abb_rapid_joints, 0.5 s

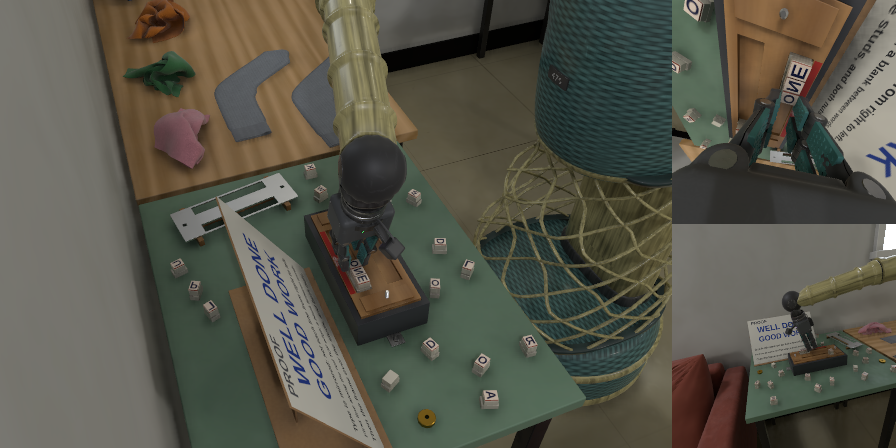R joints 107 -5 72 75 107 94 -15, 727 229 92, 1 -31 -95, 100 0 1, 19. Torso joints 478. Camera 973 863 822, -24 -67 -70, -94 35 -2
MoveAbsJ [107.0,-4.6,72.5,75.0,106.6,94.1,-14.9], vmax, fine, tool0;
g_MoveTo 18.9;
Set_torso [478.4];

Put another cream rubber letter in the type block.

MoveAbsJ [107.1,-4.8,72.3,74.8,106.5,94.3,-14.9], vmax, fine, tool0;
g_MoveTo 33.9;
